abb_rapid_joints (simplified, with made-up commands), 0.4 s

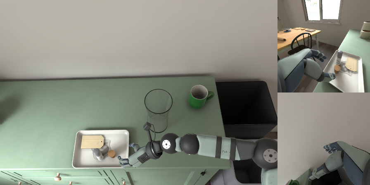R joints 135 32 20 134 -45 57 12, 520 -63 184, 50 86 1, 86 -50 -7, 81, tips 13 -10 103, 18 89 104, 3 90 105, -11 90 102. L joints 114 3 -76 88 -16 -20 135, 410 699 128, 45 56 -69, 80 -59 4, 51, tips 13 -7 105, 20 -70 105, 5 -71 105, -8 -34 56. Torso joints 598. Camera 126 600 1050, 51 5 -86, 0 -100 -5
T_ROB_R: MoveAbsJ [135.3,31.5,20.0,134.4,-45.4,57.0,12.2], v10, fine, tool0;
T_ROB_R: g_MoveTo 80.6;
T_ROB_R: Set_thumb [12.5,-10.3,103.3];
T_ROB_R: Set_index [17.8,89.0,104.3];
T_ROB_R: Set_middle [3.3,89.6,105.3];
T_ROB_R: Set_ring [-10.6,89.9,102.2];
T_ROB_L: MoveAbsJ [114.5,3.0,-76.2,87.7,-16.3,-20.0,134.9], v10, fine, tool0;
T_ROB_L: g_MoveTo 50.5;
T_ROB_L: Set_thumb [12.8,-7.4,104.7];
T_ROB_L: Set_index [19.7,-70.4,105.5];
T_ROB_L: Set_middle [5.3,-70.7,105.3];
T_ROB_L: Set_ring [-8.4,-33.6,55.7];
Set_torso [597.6];

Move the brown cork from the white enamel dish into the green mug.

T_ROB_R: MoveAbsJ [135.3,31.6,20.0,134.5,-45.6,57.0,12.0], v10, fine, tool0;
T_ROB_L: MoveAbsJ [109.2,8.7,-72.8,78.8,-12.8,-25.9,138.9], v150, fine, tool0;
T_ROB_L: g_MoveTo 50.0;
T_ROB_L: Set_thumb [12.8,-7.7,104.7];
T_ROB_L: Set_index [19.7,-70.1,105.5];
T_ROB_L: Set_middle [5.3,-70.5,105.3];
T_ROB_L: Set_ring [-8.4,-33.6,55.6];
